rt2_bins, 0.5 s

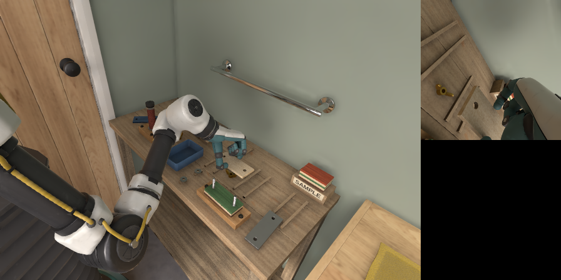R 423 -465 109, -20 -42 -89, 87 -49 4, 26, tips 16 19 107, 16 75 108, 6 44 65, -10 42 58, -21 42 52. Base. Camera -97 -553 572, 77 24 -59, 33 -94 4

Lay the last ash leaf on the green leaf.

0 79 134 118 129 132 130 225 128 129 127 128 127 128 128 129 127 128 128 128 128 128 128 128 128 128
